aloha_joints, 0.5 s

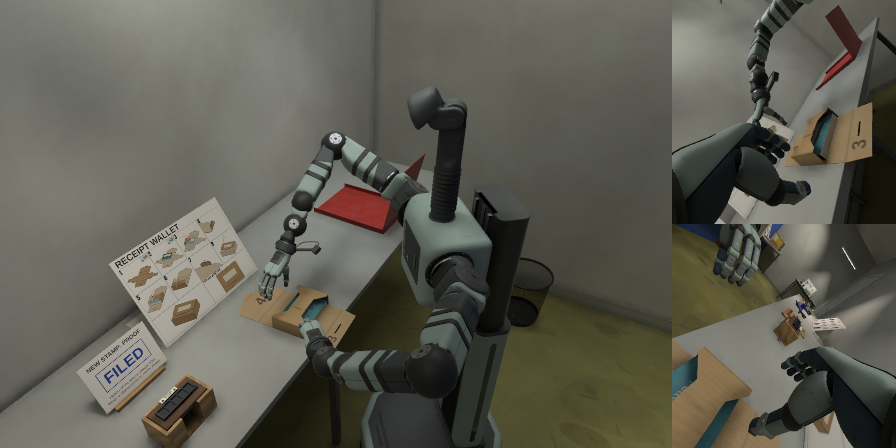R joints 125 40 42 116 16 4 -67, 504 -95 130, 11 10 -99, 64 75 15, 70, tips 13 -2 105, 18 81 106, 3 81 105, -11 81 102. L joints 119 59 32 120 -8 -22 -103, 416 106 118, 10 -48 -87, -18 85 -49, 44, tips 13 -11 104, 18 -67 105, 4 -68 105, -10 -68 102. Torso joints 695. Base. Camera 452 967 1061, -10 -82 -56, -99 14 -3
[2.078, 1.037, 0.564, 2.097, -0.138, -0.390, -1.805, 0.54, 0.013, -0.011, 0.104, 0.018, -0.067, 0.105, 0.004, -0.068, 0.105, -0.010, -0.068, 0.102, 2.188, 0.701, 0.740, 2.019, 0.278, 0.067, -1.178, 0.87, 0.013, -0.002, 0.105, 0.018, 0.081, 0.106, 0.003, 0.081, 0.105, -0.011, 0.081, 0.102, 0.695, 0.000, 0.000, 0.000]

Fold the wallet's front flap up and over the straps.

[2.079, 1.038, 0.563, 2.097, -0.138, -0.391, -1.805, 0.54, 0.012, -0.011, 0.104, 0.018, -0.068, 0.105, 0.004, -0.067, 0.105, -0.010, -0.068, 0.102, 2.189, 0.701, 0.740, 2.020, 0.278, 0.069, -1.177, 0.88, 0.013, -0.003, 0.105, 0.018, 0.081, 0.105, 0.003, 0.081, 0.105, -0.011, 0.081, 0.102, 0.695, -0.001, -0.045, 0.164]
